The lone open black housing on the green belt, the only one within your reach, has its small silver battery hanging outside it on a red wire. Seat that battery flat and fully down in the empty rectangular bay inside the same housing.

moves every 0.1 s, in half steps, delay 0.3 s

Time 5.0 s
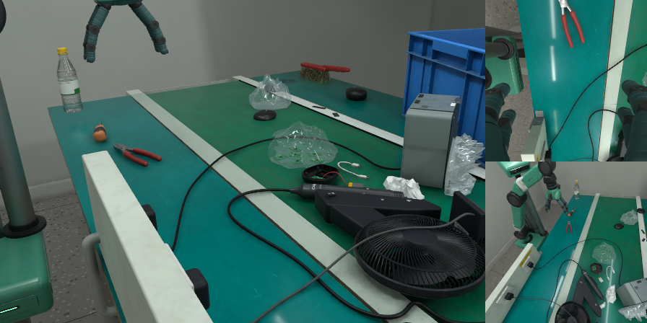C523 R438535476500600500590500544126t518426647i518574647m482574647r482426647e385510438

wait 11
R500502500e495492497
Re492482494
Re487474491
Re487468491
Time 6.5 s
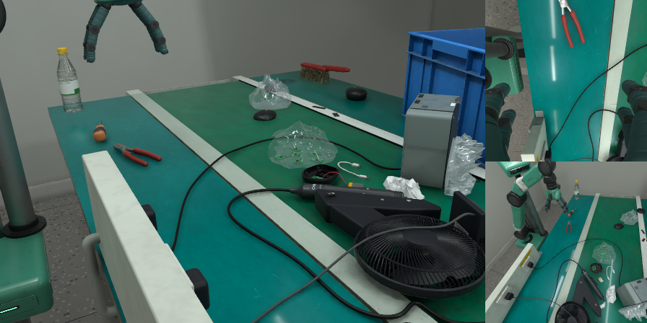C523 R438535476500600500590500544126t518426647i518574647m482574647r482426647e385510438

Re485464490
Re484458488
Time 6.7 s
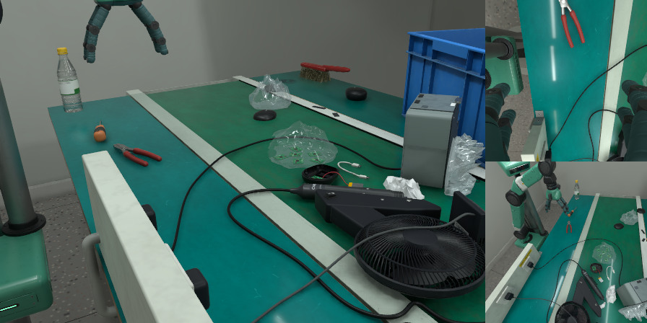C523 R438535476500600500590500544126t518426647i518574647m482574647r482426647e384509437

Re484454488
Re485452490
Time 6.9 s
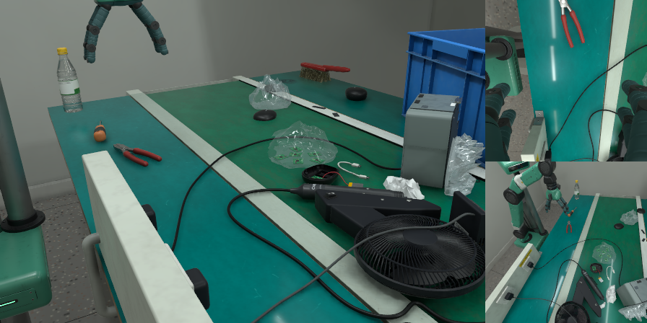C523 R438535476500600500590500544126t518426647i518574647m482574647r482426647e382504436

Re485452490
Re487452491
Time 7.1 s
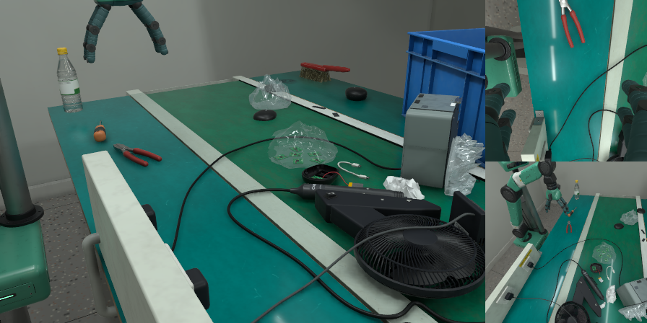C523 R438535476500600500590500544126t518426647i518574647m482574647r482426647e381502435

Re490452492
Re490452494
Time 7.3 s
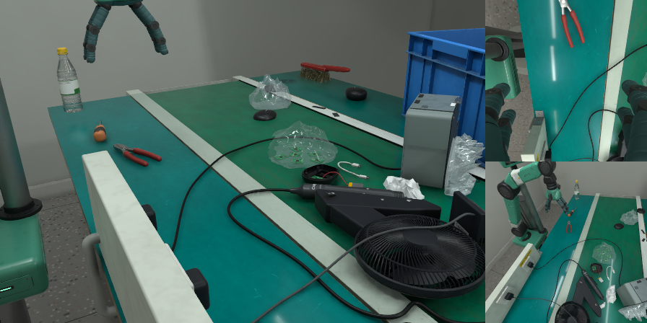C523 R438535476500600500590500544126t518426647i518574647m482574647r482426647e380497434

Re492452494
Re495454495
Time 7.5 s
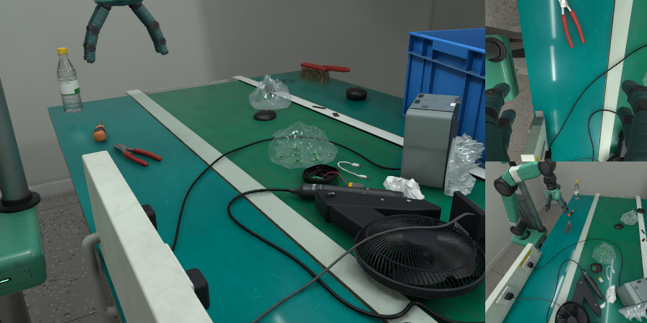C523 R438535476500600500590500544126t518426647i518574647m482574647r482426647e378489433

Re495454497
Re497458497
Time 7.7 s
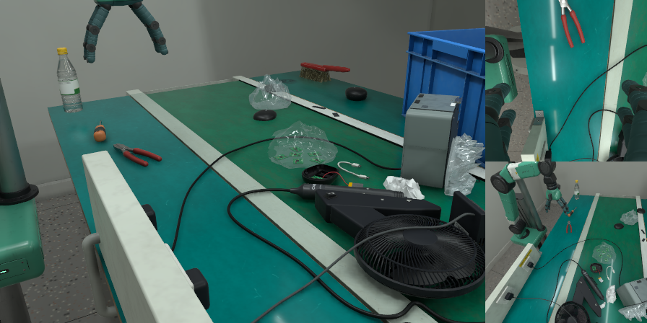C523 R438535476500600500590500544126t518426647i518574647m482574647r482426647e378487433

Re498464499
R500498500e498472499
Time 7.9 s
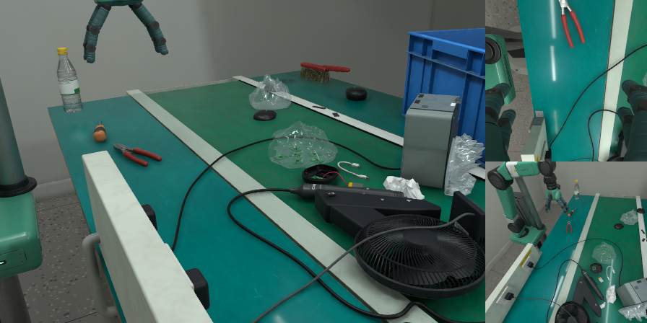C523 R438535476500600500590500544126t518426647i518574647m482574647r482426647e377480432

Re500476500
hold
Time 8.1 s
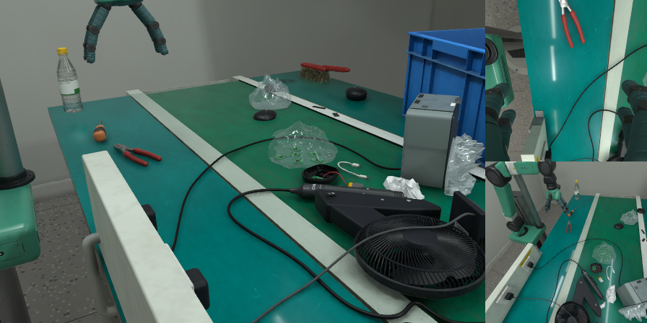C523 R438535476500600500590500544126t518426647i518574647m482574647r482426647e377477432

Re500488500
hold
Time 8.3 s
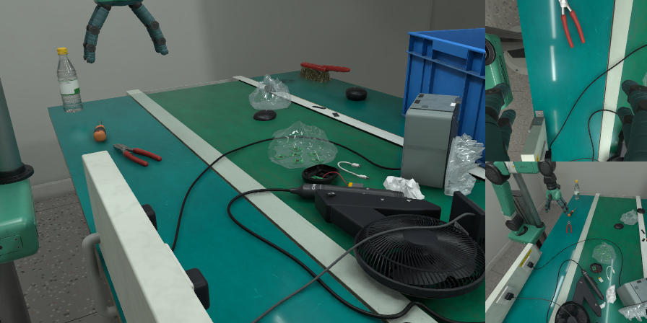C523 R438535476500600500590500544126t518426647i518574647m482574647r482426647e376474432

hold
hold
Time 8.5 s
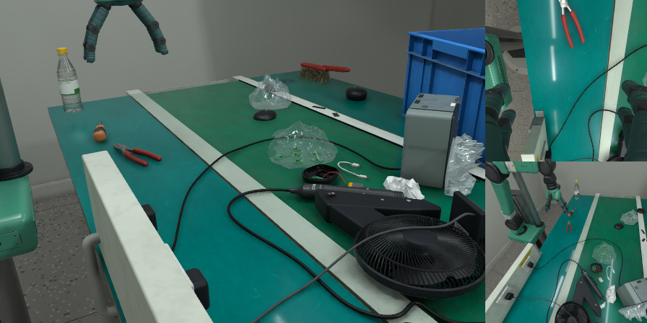C523 R438535476500600500590500544126t518426647i518574647m482574647r482426647e376473432

hold
R512502499502510501500t500504500i500496500m500496500r500504500
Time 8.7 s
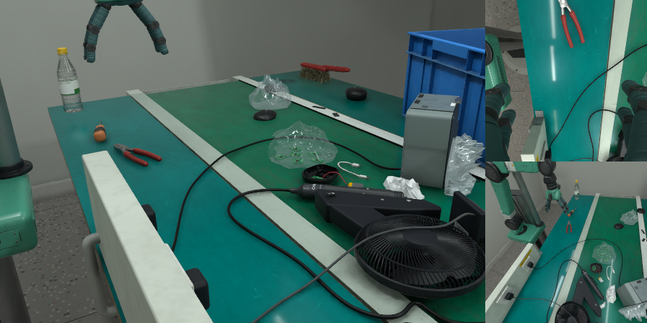C523 R438535476500600500590500544126t518426647i518574647m482574647r482426647e376472432

R527506499507522502500t500512500i500488500m500488500r500512500
R545512498509530504500
R555516498511534503500t500509499i500490499m500490499r500510499
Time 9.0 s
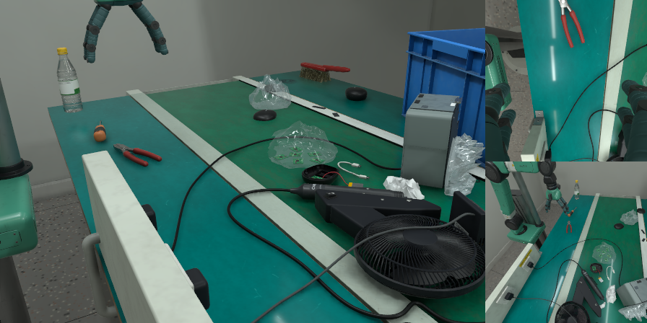C523 R438535476500600500590500544126t518426647i518574647m482574647r482426647e376472432

R565520497513536503500t500506500i500489500m500489500r500511500
R571522496513538503500t500505500i500489500m500489500r500511500
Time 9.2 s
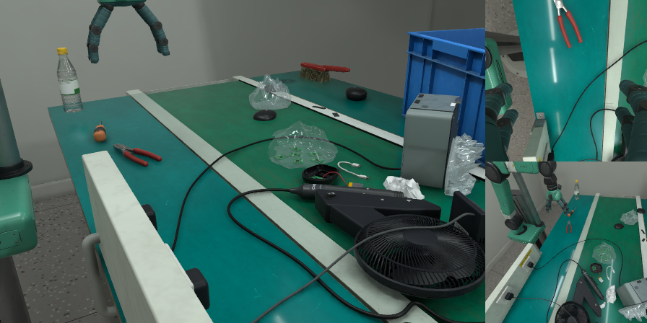C523 R440535476499600502593500537121t518432647i518568647m482568647r482432647e378472432

R575524493513538501500t500506500i500488500m500488500r500512500
R575524493512538499500t500507500i500489498m500489498r500511498
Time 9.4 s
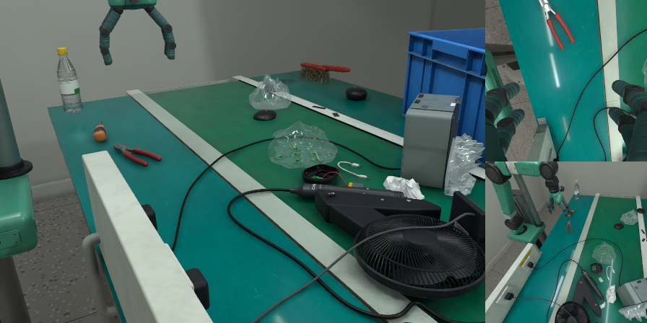C523 R447537476498600507597500522104t518440646i518559647m482559647r482441647e385475433

R573524493514536498500t500508500i500488493m500488493r500512493
R573524493514536498500t500508500i500487487m500487487r500513487
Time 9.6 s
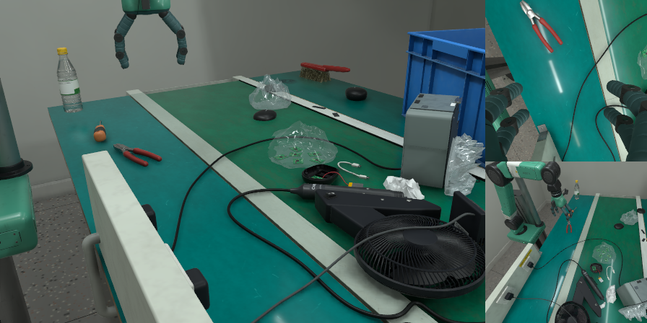C523 R455540475498599512600501509093t518443647i518552647m482552647r482448647e390477433

R573526493514536498500t500509498i500488486m500488486r500512486
R573526493512536497500t500509494i500489491m500489491r500511491
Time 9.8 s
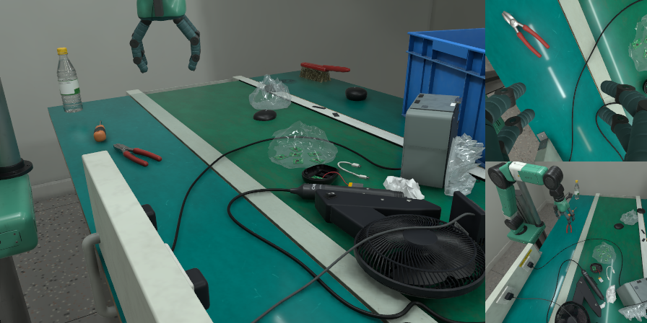C523 R463542475500599517600500496081t518448647i518545646m482545646r482455646e395479433

R570526492511538495500t500509491i500490496m500490496r500510496
R570526492511538493500t500511487i500491499m500491499r500509499
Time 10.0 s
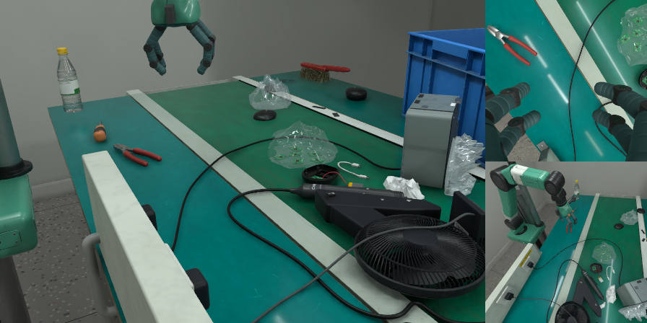C523 R468544474502598520599501486070t518452647i518538640m482538640r482462640e397480433

R570528492513536493500t500511489
R570528492513536493500t500509494i500495500m500495500r500505500
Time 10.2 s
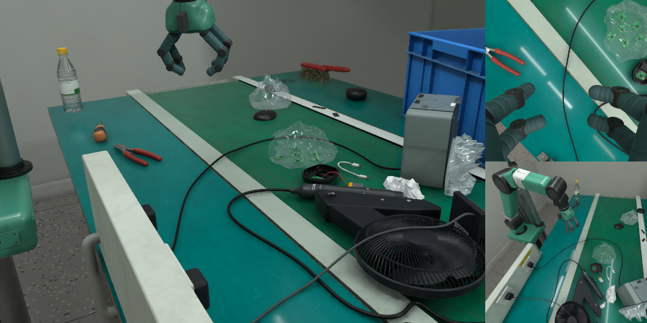C523 R476547474506597524596501473056t518458644i518530632m482530632r482470632e402483432

R568530490511536493500t500506498i500496500m500496500r500504500
R566530491510538491500t500505500
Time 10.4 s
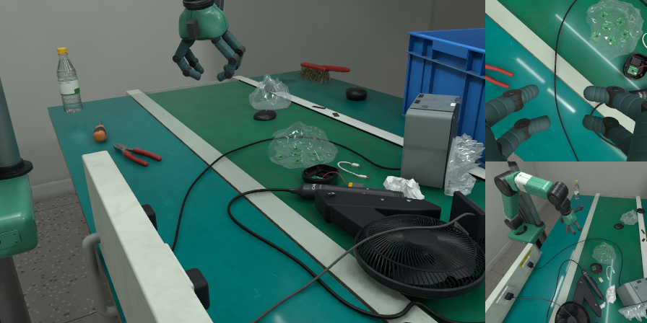C523 R485550473513595527590500457041t518467635i518524631m482524631r482476631e407486432

R566532491510538491500t500506500
R566534491510536491500t500505499i500498499m500498499r500502499
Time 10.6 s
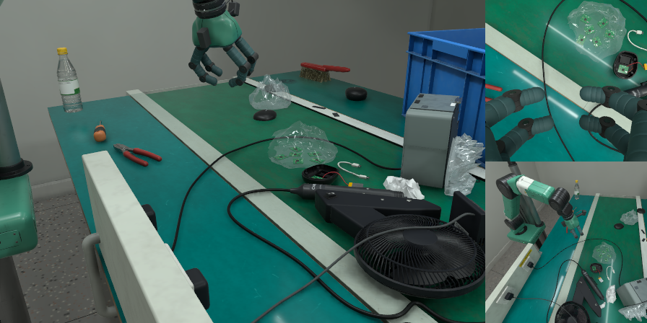C523 R491553472517594529586500449034t518471631i518522631m482522631r482478631e408487432

R564534491510536489500t500507497i500493496m500493496r500507496
R563536489507536488500t500501499i500498499m500498499r500502499
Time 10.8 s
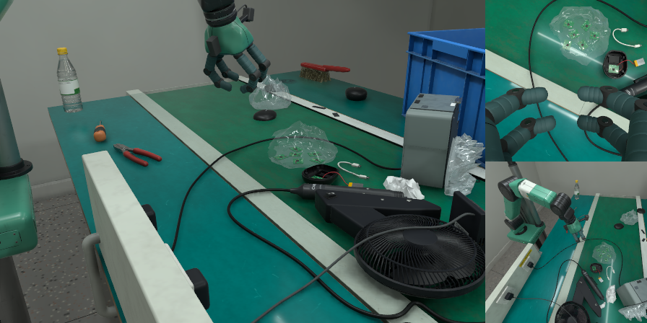C523 R498556471523593529578500438029t518475631i518519631m482519631r482481631e411489431

R561536490507538488500t500501501i500502501m500502501r500498501
R561538490507538488500
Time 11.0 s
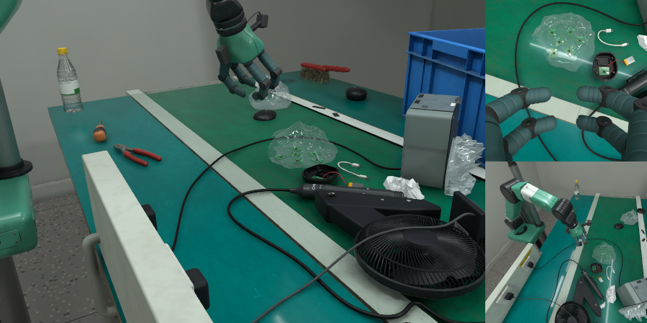C523 R505559470530591529569501428024t518478631i518519631m482519631r482481631e414492432

R558538491505536488500
R558540491505536488500
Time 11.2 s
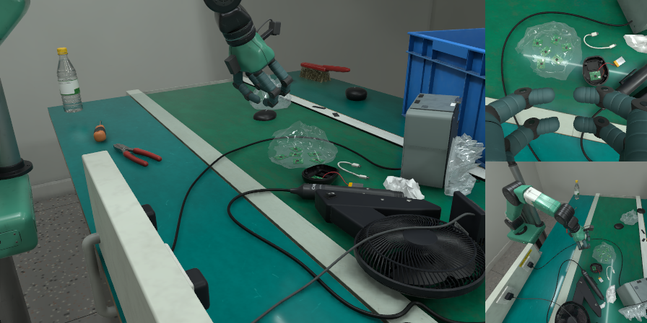C523 R514564469539588527557500418018t518481629i518515629m482515629r482485629e418495432

R560542490505536486500
R558544491503538487500
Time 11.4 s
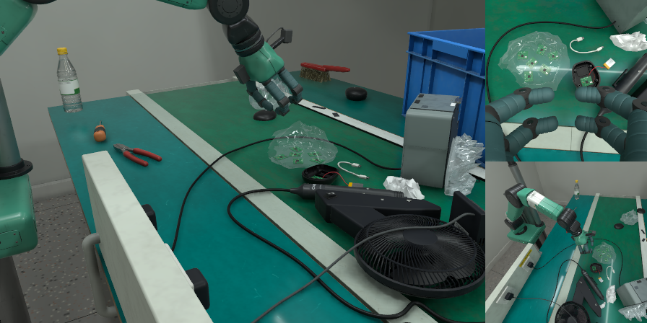C523 R520568467545586523545500411021t518481630i518518630m482518630r482482630e421498433

R556542491503538487500
R556542493503538487500
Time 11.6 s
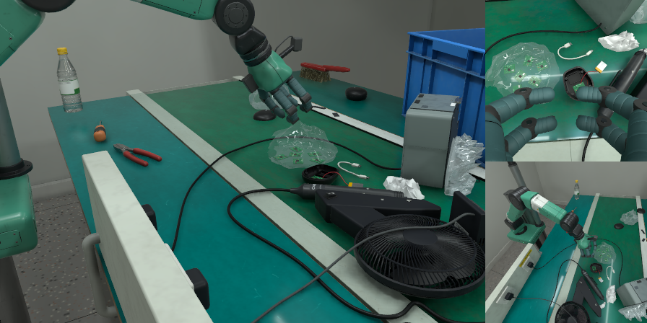C523 R525571467550584520536500407022t518481631i518519630m482519630r482481630e423500434

R556544491500538485500
R554546492500538485500
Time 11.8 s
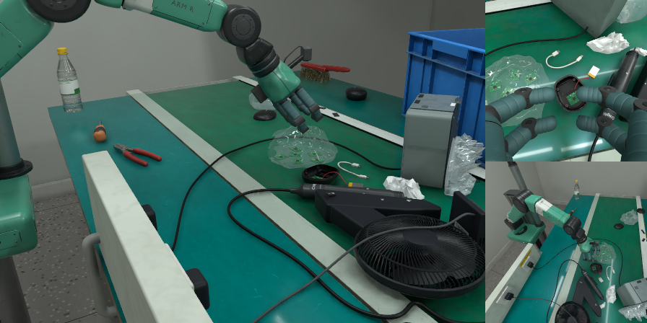C523 R532576465557581512520500402022t518481631i518519630m482519630r482481630e427507437

R549542491500538485500
R547540492498538486500
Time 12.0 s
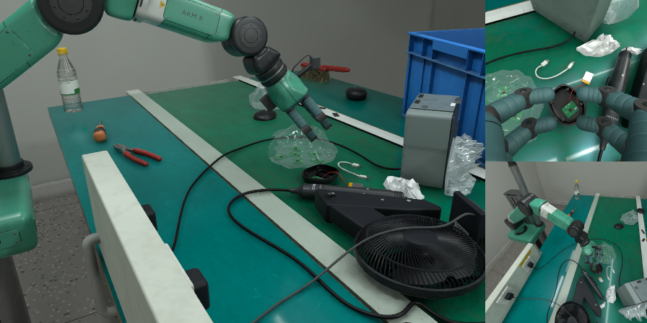C523 R538580464562578505507500400022t518481631i518519630m482519630r482481630e431513440

R540534494496538486500
R533530493497536488500
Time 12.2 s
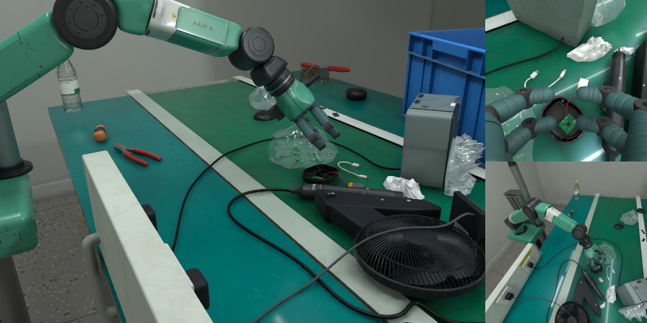C523 R544585463566575496494500400022t518481631i518519630m482519630r482481630e434520442

R526520495497532488500
R517516495497524490500
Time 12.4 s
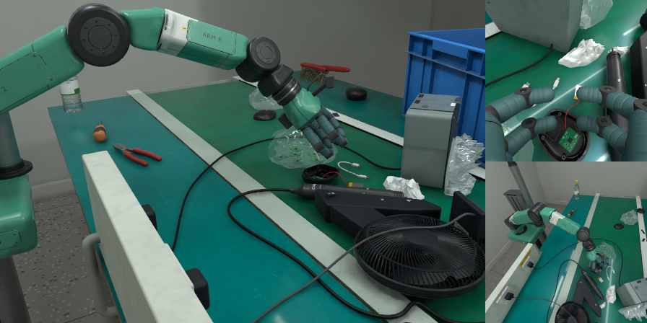C523 R549589462568572487481500402022t518481631i518519630m482519630r482481630e437529446

R508508498498514494500
hold
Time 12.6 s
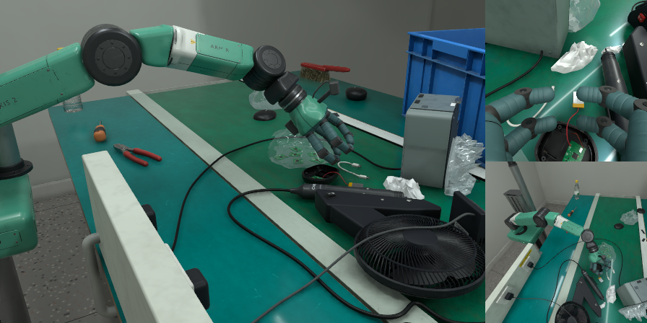C523 R551591461568570480471500404022t518481631i518519630m482519630r482481630e439534447

hold
hold
